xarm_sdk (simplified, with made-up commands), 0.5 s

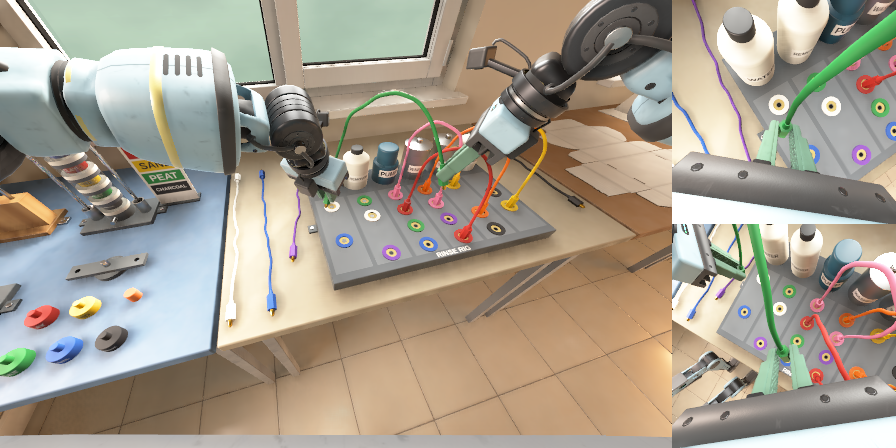R 556 -193 211, 23 34 -91, 83 -56 0, 16. L 608 20 111, 37 -18 -91, -48 -88 -2, 16. Base. Head 0 48. Camera 227 0 436, 67 0 -74, 0 -100 0
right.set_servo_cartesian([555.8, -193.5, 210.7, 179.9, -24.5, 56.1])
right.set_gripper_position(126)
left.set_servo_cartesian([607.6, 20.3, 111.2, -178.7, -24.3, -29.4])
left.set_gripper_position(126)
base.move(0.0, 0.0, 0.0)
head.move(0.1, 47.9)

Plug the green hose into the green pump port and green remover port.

right.set_servo_cartesian([552.3, -193.8, 205.4, 179.9, -26.7, 52.0])
right.set_gripper_position(0)
left.set_servo_cartesian([616.3, 10.8, 110.2, -178.8, -27.0, -29.8])
left.set_gripper_position(1)
